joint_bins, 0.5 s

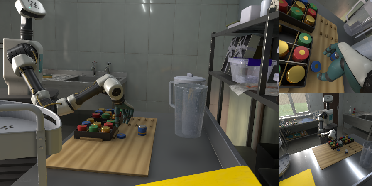R joints 30 32 96 61 -94 -40, 520 -323 885, 0 0 -100, 61 79 0, 64, tips 15 7 124, 24 86 125, 6 86 125, -10 40 66, -22 39 59. Torso joints 317. Base. Camera 370 -1476 1253, 20 96 -18, 98 -20 3

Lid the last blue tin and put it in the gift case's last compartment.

123 126 122 125 135 120 143 128 133 128 128 124 128 128 124 128 128 128 128 128 128 128 128 128 128 128
